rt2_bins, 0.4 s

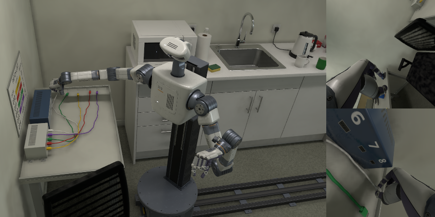R 306 -876 38, -41 -37 -83, 67 -74 0, 1, tips 15 35 124, 16 58 125, 7 44 68, -10 40 60, -21 40 54. L 400 451 277, 58 22 -78, -73 56 -39, 15, tips 15 -26 124, 15 -69 125, 6 -44 74, -10 -41 66, -22 -39 59. Base. Camera 1280 930 1303, -63 -52 -57, -68 73 8

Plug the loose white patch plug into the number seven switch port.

0 131 133 157 128 127 187 255 128 128 128 128 128 128 128 128 127 128 128 128 128 129 127 128 128 128 128 128 128 214 128 128 128 128 128 128 128 128 128 128 128 128 128 128 128 128 128 128
